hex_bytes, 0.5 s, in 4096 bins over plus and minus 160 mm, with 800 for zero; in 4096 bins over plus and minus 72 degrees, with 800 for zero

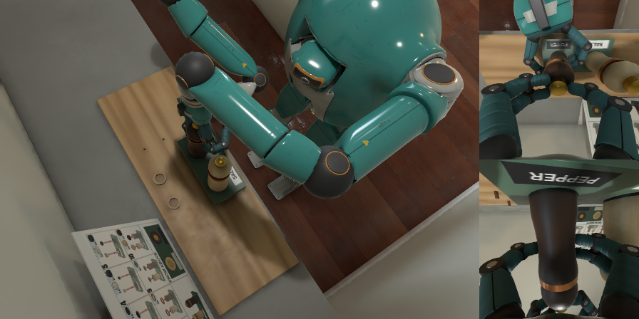R -34 909 372, -65 26 -71, 73 -1 -68, 43, tips 0 -33 131, 12 27 130, -12 28 130. L -29 821 381, 0 100 0, 48 0 -88, 23, tips 0 21 129, 12 -20 131, -12 -20 131. Base. Camera 1010, 8 94 34, 100 -9 0

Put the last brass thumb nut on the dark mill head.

800800800800800800C588008008008008008008008008008038077FC7FF7FF74DD14800800800800800800800800800800800800
